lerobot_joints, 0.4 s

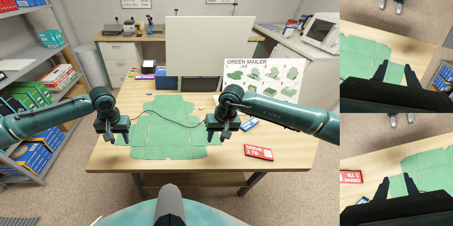R joints 69 43 -80 100 -106 88 -124, 459 -184 96, 1 0 -100, -1 100 0, 40. L joints 66 45 -76 103 72 -89 56, 453 198 95, 2 0 -100, -2 100 0, 45. Torso joints 477. Base. Head 0 43. Camera 112 0 560, 73 0 -68, 0 -100 0
{"right_j1.pos": 68.9, "right_j2.pos": 42.5, "right_j3.pos": -80.1, "right_j4.pos": 100.3, "right_j5.pos": -106.4, "right_j6.pos": 87.8, "right_j7.pos": -123.7, "right_grip.pos": 36, "left_j1.pos": 65.6, "left_j2.pos": 45.2, "left_j3.pos": -76.5, "left_j4.pos": 102.5, "left_j5.pos": 71.9, "left_j6.pos": -88.9, "left_j7.pos": 56.5, "left_grip.pos": 41, "t1.pos": 477.1, "forward.pos": 0.0, "left.pos": 0.0, "turn_left.pos": 0.0, "pan.pos": 0.0, "tilt.pos": 42.9}

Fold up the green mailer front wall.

{"right_j1.pos": 70.0, "right_j2.pos": 36.6, "right_j3.pos": -80.1, "right_j4.pos": 83.8, "right_j5.pos": -113.5, "right_j6.pos": 78.5, "right_j7.pos": -133.0, "right_grip.pos": 0, "left_j1.pos": 67.9, "left_j2.pos": 38.7, "left_j3.pos": -77.7, "left_j4.pos": 85.3, "left_j5.pos": 65.3, "left_j6.pos": -79.4, "left_j7.pos": 47.0, "left_grip.pos": 0, "t1.pos": 477.0, "forward.pos": 0.0, "left.pos": 0.1, "turn_left.pos": 0.0, "pan.pos": -0.1, "tilt.pos": 42.9}
